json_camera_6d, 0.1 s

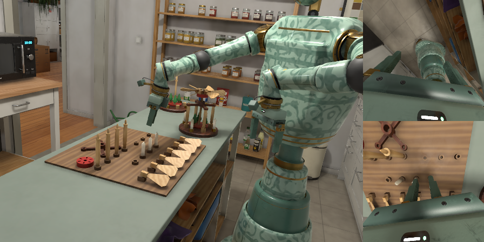R -123 2 1207, -30 89 33, 16 -30 94, 26. L 274 68 1006, -9 95 31, -39 -31 87, 110. Base. Camera 504, 10 -95 -30
{"right": {"position": [-0.123, 0.002, 1.207], "rotation": [-0.942, -0.332, 0.057, 0.162, -0.298, 0.941], "gripper": 0.026}, "left": {"position": [0.274, 0.068, 1.006], "rotation": [-0.918, 0.043, -0.394, -0.386, -0.314, 0.867], "gripper": 0.110}, "base": [0.000, 0.000, 0.000]}

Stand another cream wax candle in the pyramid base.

{"right": {"position": [-0.119, 0.030, 1.180], "rotation": [-0.946, -0.325, 0.007, 0.111, -0.301, 0.947], "gripper": 0.026}, "left": {"position": [0.274, 0.068, 1.006], "rotation": [-0.918, 0.043, -0.394, -0.386, -0.315, 0.867], "gripper": 0.110}, "base": [0.000, 0.000, 0.000]}
